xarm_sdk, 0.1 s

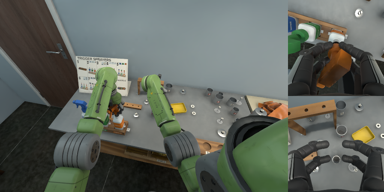R 625 -335 199, 41 -40 -82, -70 -71 0, 25, tips 18 -21 131, 18 20 130, -18 20 130, -18 -20 130. L 581 -46 211, 0 0 -100, -33 -94 0, 12, tips 19 13 146, 18 -14 146, -18 -14 145, -18 14 146. Base. Head -22 48. Camera 108 -31 828, 62 -25 -74, -37 -93 0
right.set_servo_cartesian([624.8, -334.9, 199.1, 179.9, -35.1, -44.5])
right.set_gripper_position(166)
right.move_thumb(18.4, -20.6, 130.7)
right.move_index(18.4, 20.1, 130.4)
right.move_middle(-18.4, 20.1, 130.4)
right.move_ring(-18.4, -20.1, 130.4)
left.set_servo_cartesian([580.8, -45.6, 210.6, 179.9, -0.2, -19.5])
left.set_gripper_position(78)
left.move_thumb(18.8, 13.2, 146.1)
left.move_index(18.4, -14.3, 146.4)
left.move_middle(-18.4, -14.3, 145.4)
left.move_ring(-18.4, 14.3, 146.1)
base.move(0.0, 0.0, 0.0)
head.move(-21.9, 47.8)

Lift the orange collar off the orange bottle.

right.set_servo_cartesian([624.4, -334.7, 199.0, 179.9, -35.1, -44.4])
right.set_gripper_position(168)
right.move_thumb(18.4, -20.6, 130.8)
right.move_index(18.4, 20.3, 130.5)
right.move_middle(-18.4, 20.3, 130.5)
right.move_ring(-18.4, -20.3, 130.5)
left.set_servo_cartesian([580.2, -45.9, 217.8, 179.9, 0.0, -20.0])
left.set_gripper_position(0)
left.move_thumb(17.7, 7.8, 143.7)
left.move_index(19.4, -2.3, 142.4)
left.move_middle(-17.4, -7.3, 143.4)
left.move_ring(-17.4, 3.3, 142.1)
base.move(0.1, 0.0, 0.0)
